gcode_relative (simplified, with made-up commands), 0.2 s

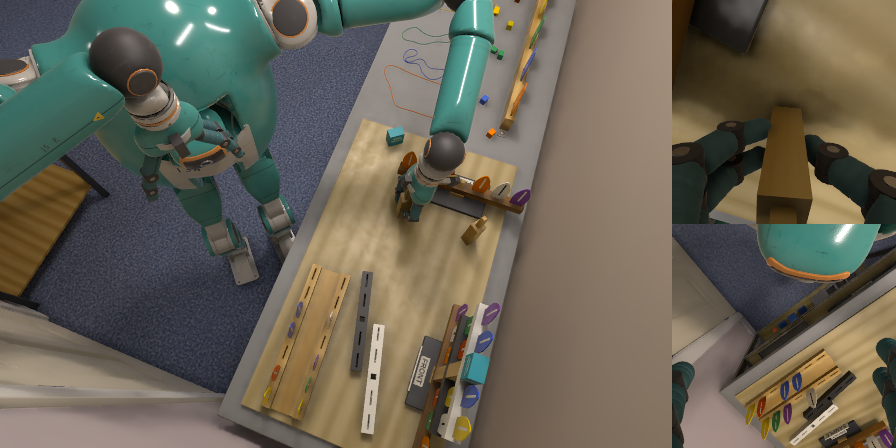R 263 -15 380, 0 0 -100, -19 98 0, 126, tips 0 -75 146, 12 74 147, -12 74 147. L 346 366 61, -6 -16 -98, 94 -33 0, 20, tips 0 19 145, 12 -17 147, -12 -18 146. Base. Camera 664 57 985, -34 15 -93, 41 91 -1

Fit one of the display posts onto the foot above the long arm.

T2 G91 G1 X4.5 Y13.1 Z23.7 A0.1 B0.5 C-2.0 S4.6
